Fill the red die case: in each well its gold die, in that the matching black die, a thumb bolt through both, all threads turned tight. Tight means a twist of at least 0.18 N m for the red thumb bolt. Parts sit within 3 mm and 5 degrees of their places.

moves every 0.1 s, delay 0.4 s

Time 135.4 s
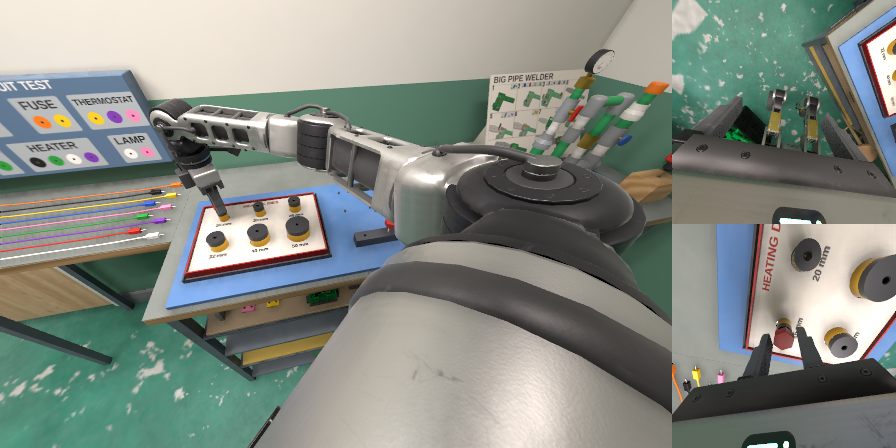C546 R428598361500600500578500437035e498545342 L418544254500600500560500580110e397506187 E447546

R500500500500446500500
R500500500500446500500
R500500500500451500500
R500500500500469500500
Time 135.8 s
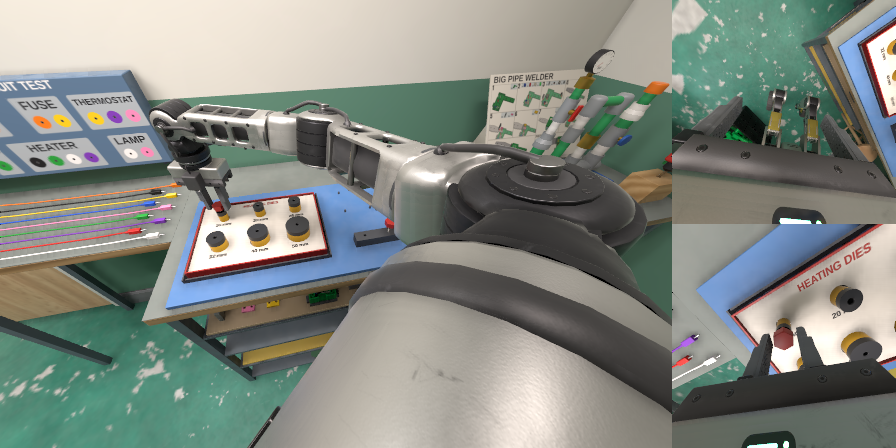C546 R428598361500600500599500512035e498544342 L418544254500600500560500580110e397506187 E447546

R500500500
hold
hold
R500500500500500500465
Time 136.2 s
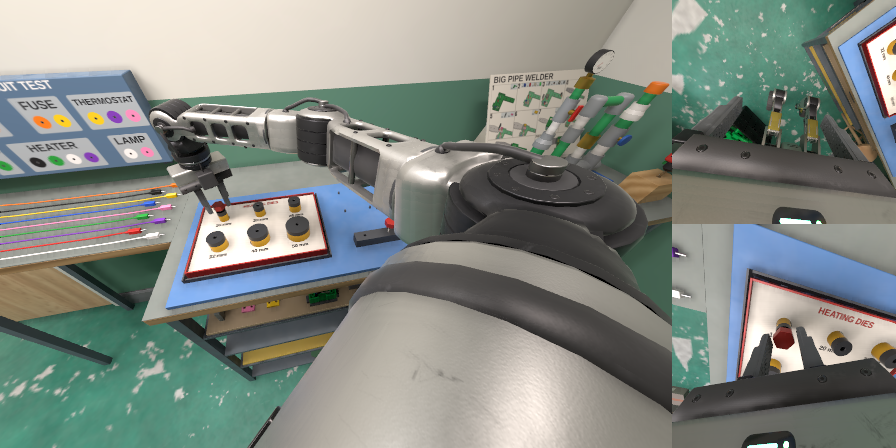C546 R428599361500600500570500571035e498543343 L418544254500600500560500580110e397506187 E447546

hold
hold
hold
R500500500500512500500
R500500500500534500500
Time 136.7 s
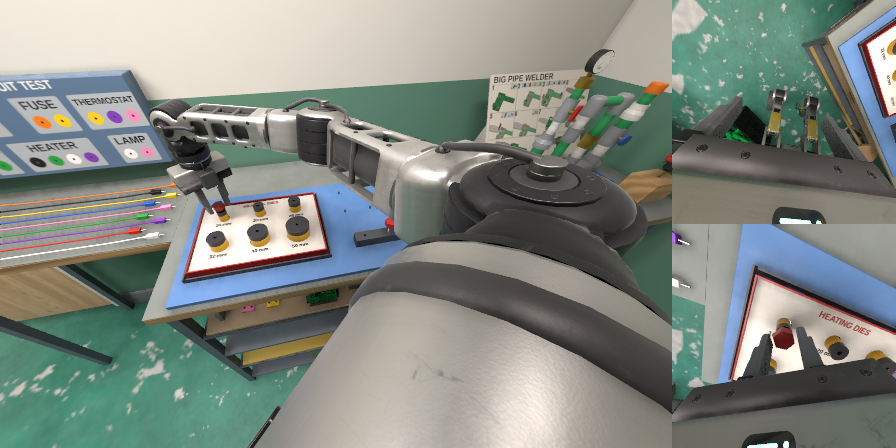C546 R428599361500600500569500572024e498543343 L418544254500600500560500580110e397506187 E447546

R500500500500548500500
R500500500500552500500e499506498
R500500500500553500500
R500500500500554500500
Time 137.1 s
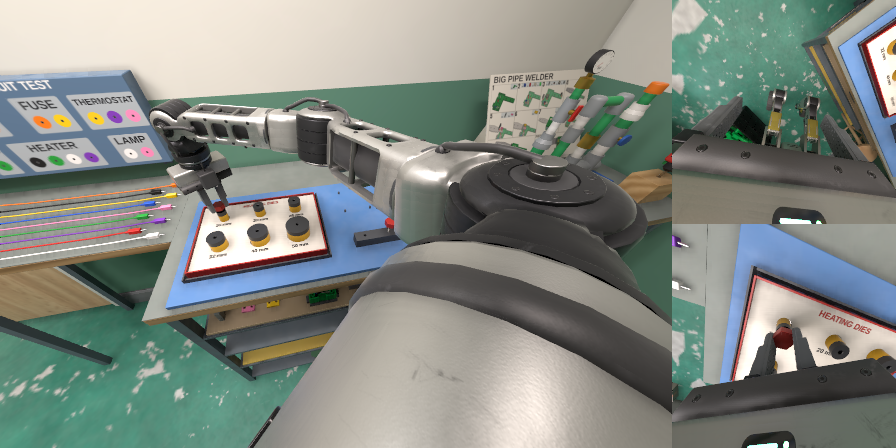C546 R428599361500600500579500562024e498543343 L418544254500600500560500580110e397506187 E447546

R500500500500553500500
R500500500500553500500
R500500500500553500500
R501500500500553500500
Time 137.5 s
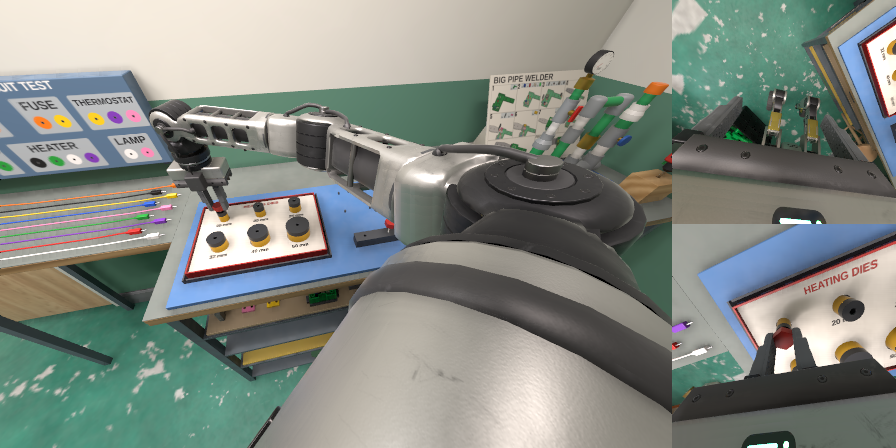C546 R424598360500600500599500487024e493544340 L413543253500600500561500579110e391505186 E447546

R501500500500553500500
R501500500500554500500
R501500500500554500500
R501500500500553500500
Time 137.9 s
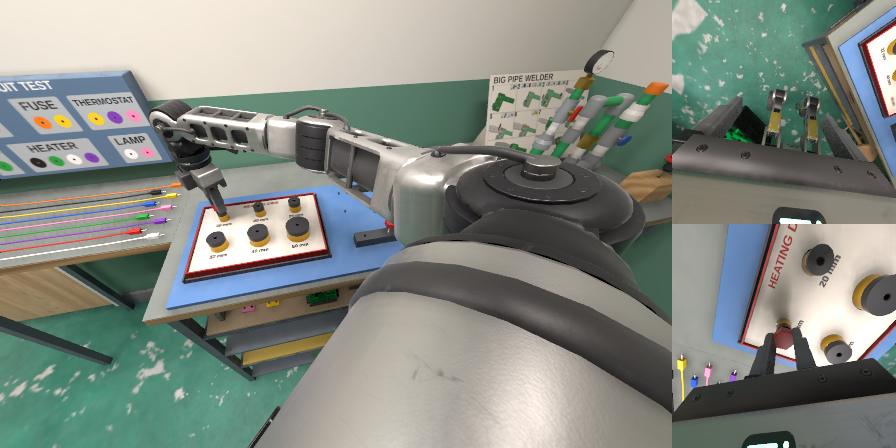C546 R424598360500600500560500420024e493545340 L413543253500600500561500579110e391505186 E447546

R501500500500553500500
R501500499500553500500
R501500499500553500500
R500500499500553500500
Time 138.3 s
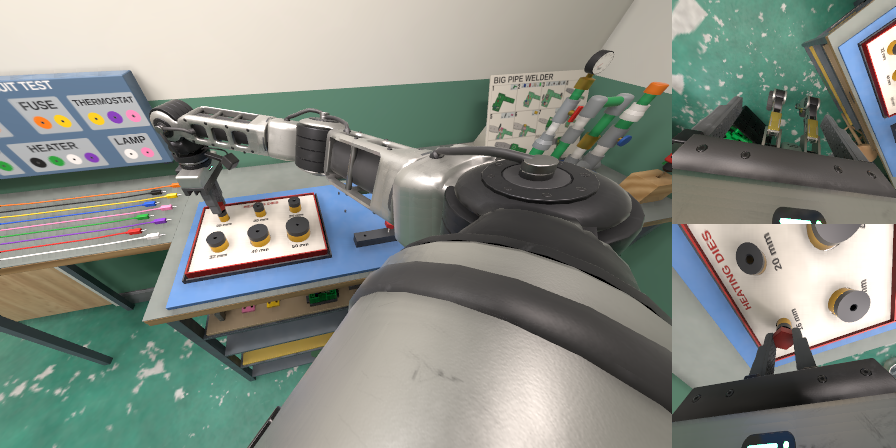C546 R424598360500600500493500400024e493546340 L413543253500600500561500579110e391505186 E447546

R500500499500553500500
R500500499500553500500e499507498
R500500499500553500500
R500500499500553500500
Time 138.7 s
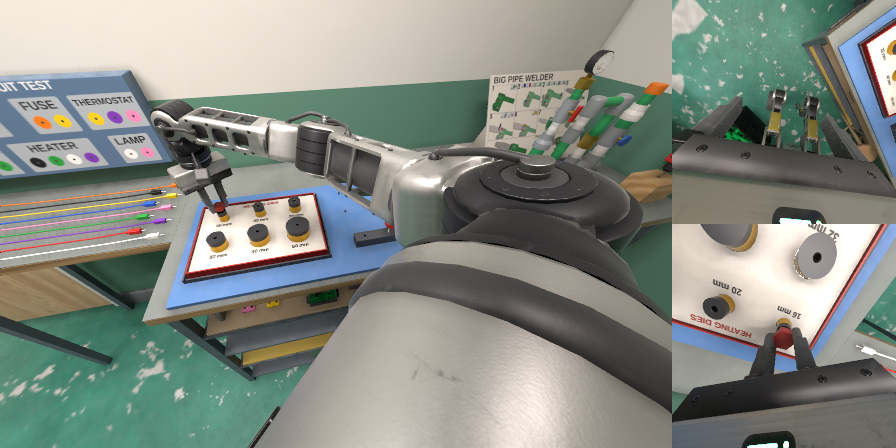C546 R424598360500600500417500444024e493547339 L413543253500600500561500579110e392505186 E447546

R500500499500553500500
R500500499500553500500
R500500499500553499500
R500500499500553500500
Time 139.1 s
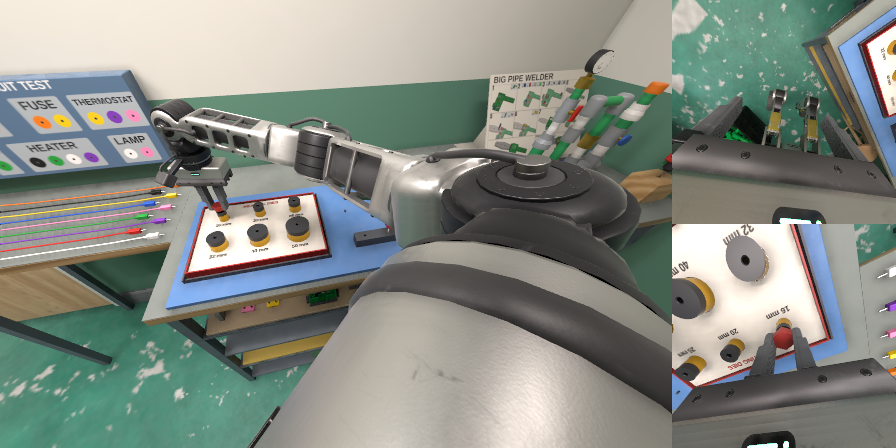C546 R428599362499600500402500520024e497551340 L418544254500600500560500580110e397506187 E447546

R500500499500542500500
R500500499500520500500
R500500499500505500500
hold
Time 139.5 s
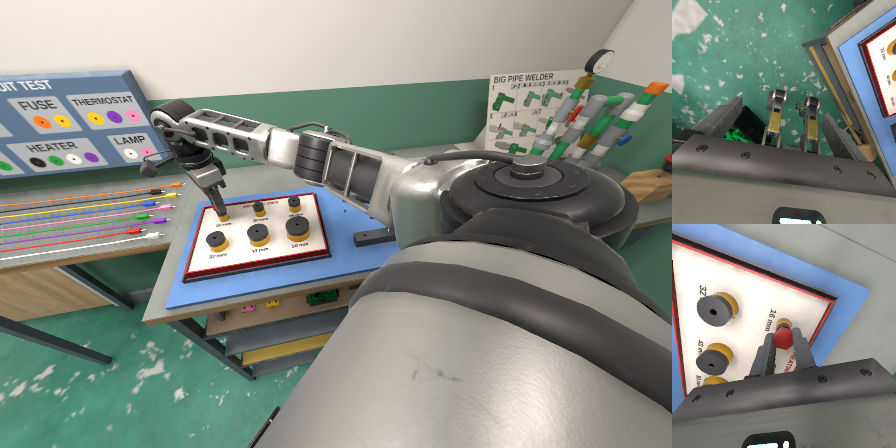C546 R428599361500600500446500584024e497552340 L418544254500600500560500580110e397506187 E447546

hold
R500500499500499500511
hold
R500500500
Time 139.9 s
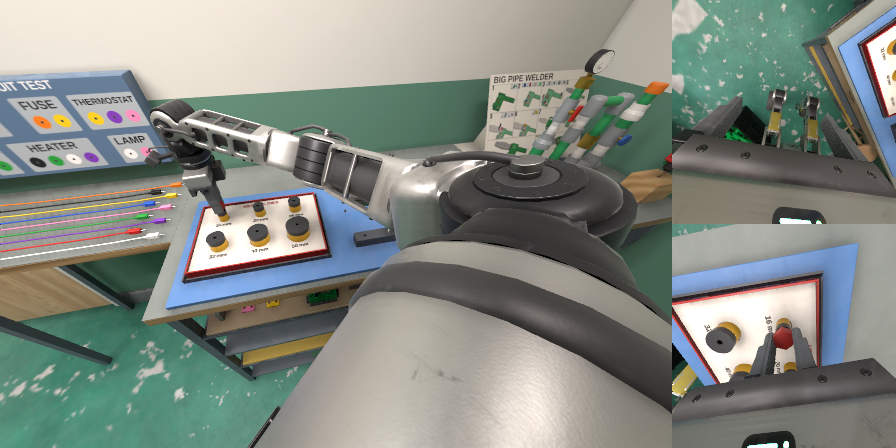C546 R428599361500600500472500596024e497553339 L418544254500600500560500580110e397506187 E447546

hold
R500500501500488500500
R500500501500467500500
R500500500500452500500
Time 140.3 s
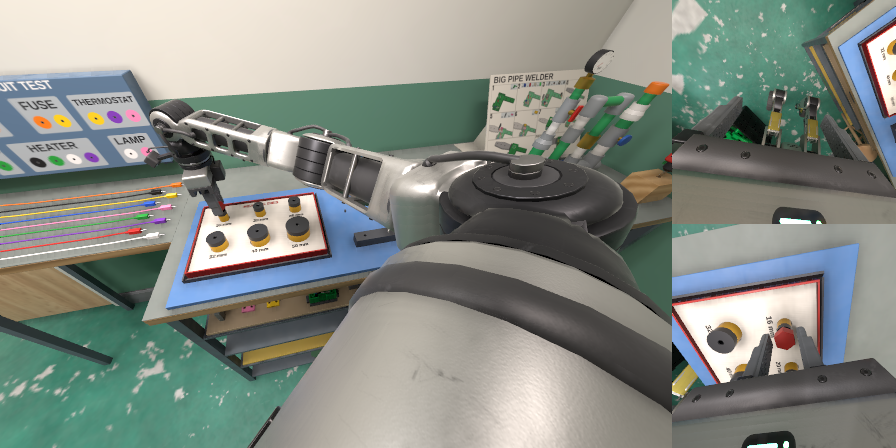C546 R428599361500600500472500596035e497553339 L418544254500600500560500580110e397506187 E447546

R500499500500447500500
R500499500500447500500
R500500500500447500500
R500500500500447500500
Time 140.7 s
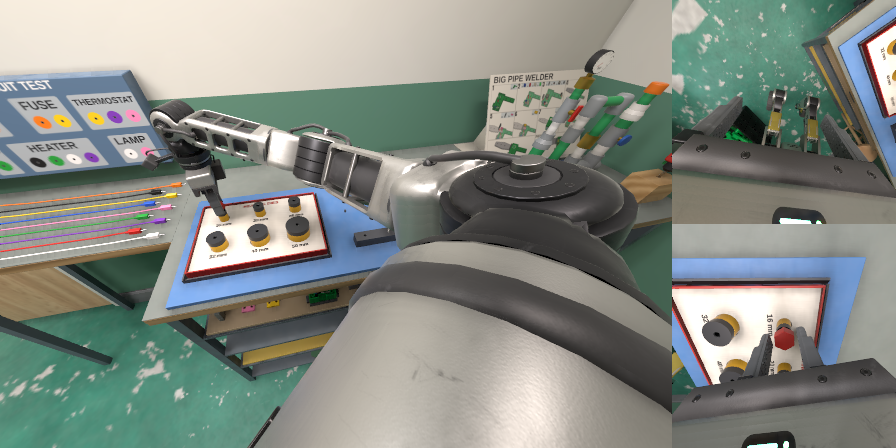C546 R428599361500600500442500582035e497552340 L418544254500600500560500580110e397506187 E447546

R500500500500447500500
R500500500500446500500
R500500500500446500500
R500500500500447500500
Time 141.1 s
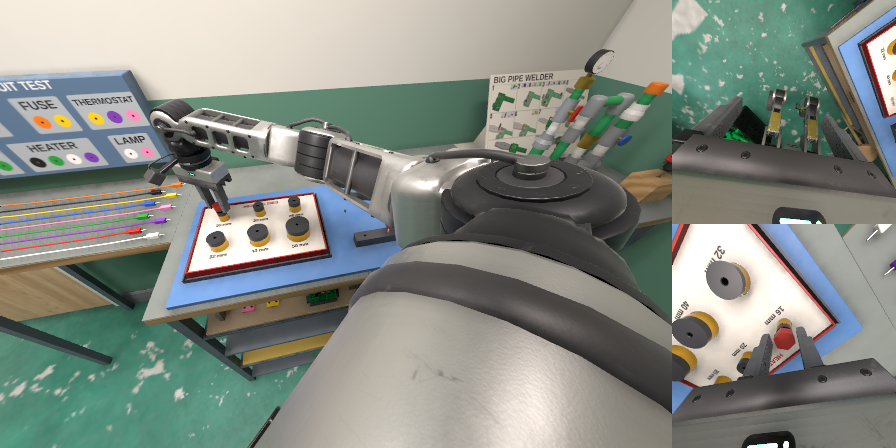C546 R428599361500600500401500515035e497550341 L418544254500600500560500580110e397506187 E447546

R500500501500447500500
R500500500500447500500
R500500500500447500500
R500500500500447500500
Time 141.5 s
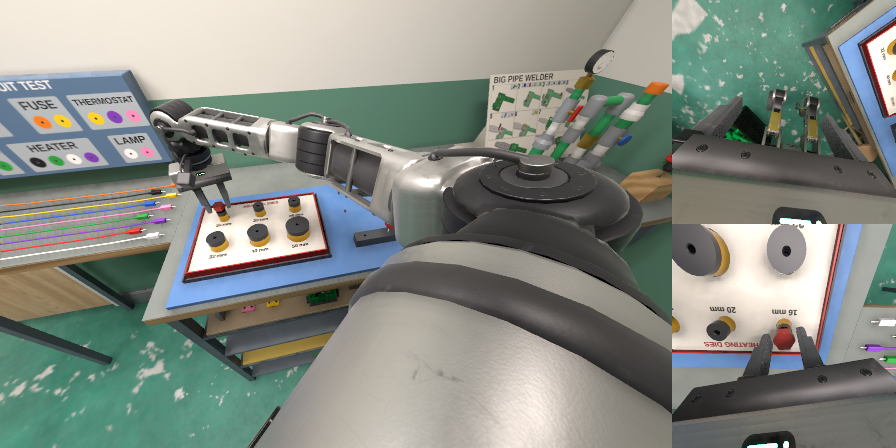C546 R428599361500600500421500439035e497548341 L418544254500600500560500580110e397506187 E447546

R500500500500447500500
R500500500500447500500
R500499500500447500500e499500500
R500500500500447500500
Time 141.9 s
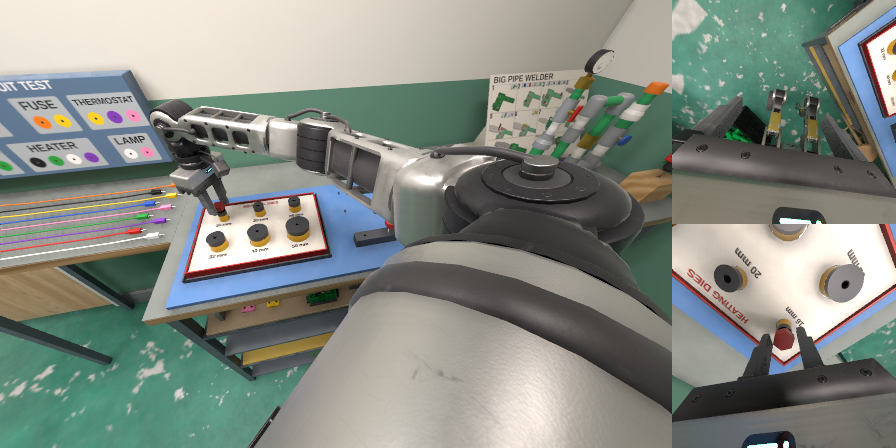C546 R428599361500600500489500401035e498546342 L418544254500600500560500580110e397506187 E447546

R500501499500446500500
R500500500500446500500
R500499500500447500500
R500500500500447500500
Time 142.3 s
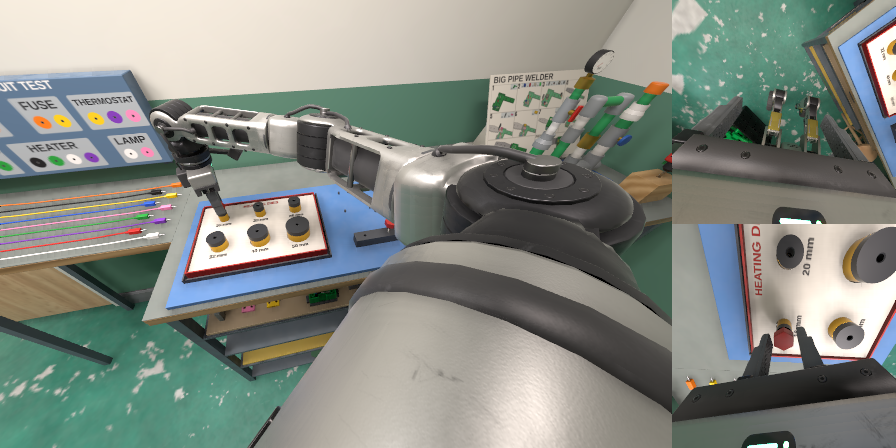C546 R428599361500600500564500423035e498546342 L418544254500600500560500580110e397506187 E447546

R500500500500447499500
R500500501500447499500
R500500500500447500500
R500500500500459500500
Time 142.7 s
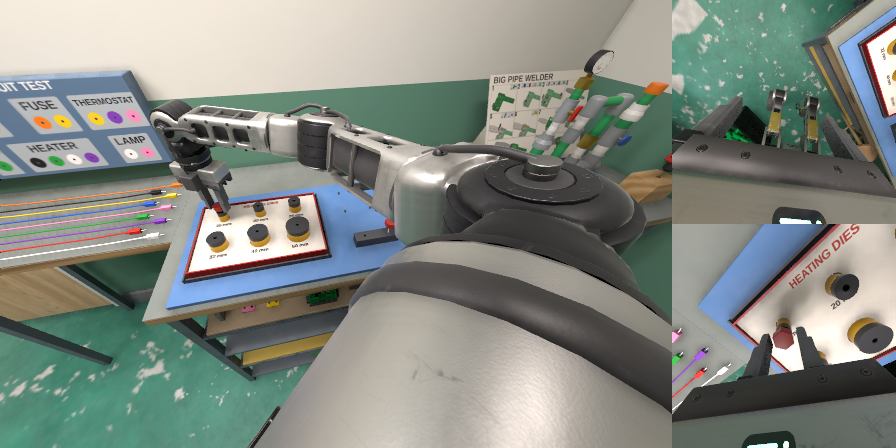C546 R424598360500600500598500483035e494544341 L413543253500600500561500579110e391505186 E447546

R500500500500480500500
hold
hold
R500500500
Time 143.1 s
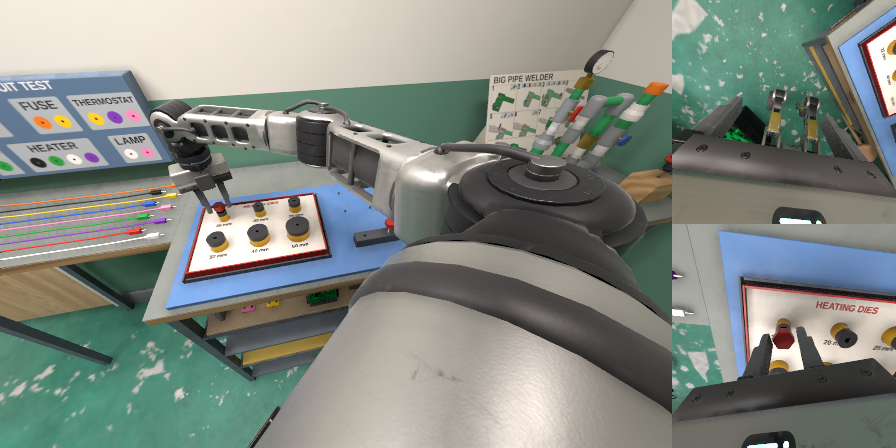C546 R424598360500600500576500565035e494542341 L413543253500600500561500579110e391505186 E447546

R500500500500500500465
hold
hold
hold
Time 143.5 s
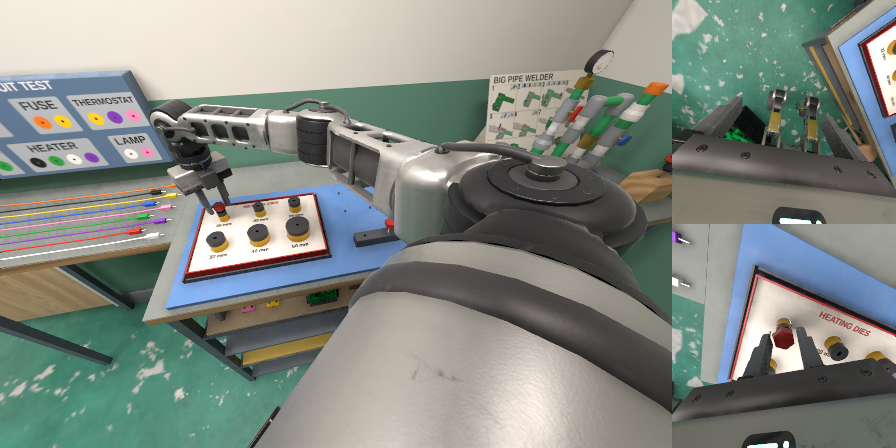C546 R424598360500600500569500572035e493542341 L413543253500600500561500579110e391505186 E447546

R500500500500512500500
R500500500500534500500
R500500500500548500500
R500500500500552500500
